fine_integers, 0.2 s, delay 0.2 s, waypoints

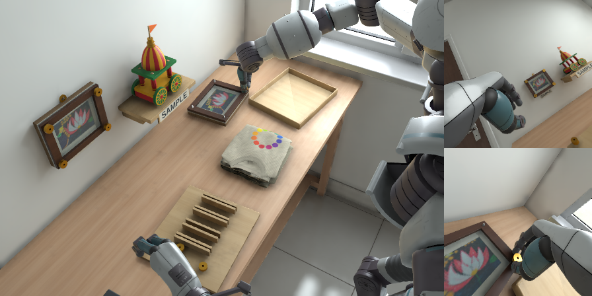R 797 -428 53, 1 1 -100, 40 -92 0, 15, tips 21 41 152, 33 77 155, 9 75 153. L 534 472 247, 75 -15 -64, -63 13 -77, 24, tips 21 -35 153, 30 -80 155, 6 -80 155. Base. Camera 115 820 1112, 38 -60 -71, -85 -53 -1
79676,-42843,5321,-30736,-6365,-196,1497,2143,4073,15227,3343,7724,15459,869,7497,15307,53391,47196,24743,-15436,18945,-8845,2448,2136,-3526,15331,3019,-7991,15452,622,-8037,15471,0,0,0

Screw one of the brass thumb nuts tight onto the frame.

79667,-42755,5399,-30646,7245,-85,126,2340,5790,14683,3181,6681,15134,845,6821,15022,53415,47114,24739,-15433,18949,-8854,2435,2128,-3495,15333,3017,-7991,15450,624,-8047,15477,39,24,1
